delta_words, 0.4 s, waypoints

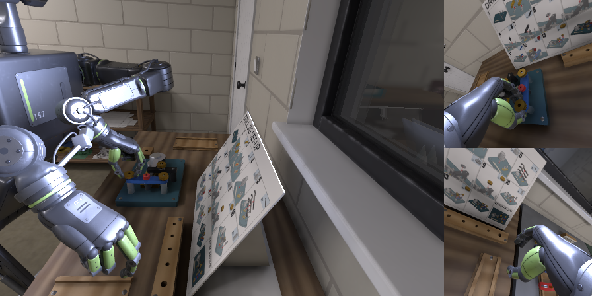R -169 355 286, -1 100 0, 98 1 -21, 50, tips 15 14 124, 24 79 125, 6 79 125, -10 41 66, -21 39 59. L -255 390 618, 0 100 0, -88 0 -47, 22, tips 15 -29 124, 24 -67 125, 6 -67 125, -10 -40 62, -21 -40 56. Base. Camera 478, 2 43 90, 100 -6 0

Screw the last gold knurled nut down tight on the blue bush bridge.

R away 1t500500500i500500500m500500500r500500499l501500499 L right 0 cw 42 close 15t501485496i499509498m500508497r500499496l500499497 B500500500
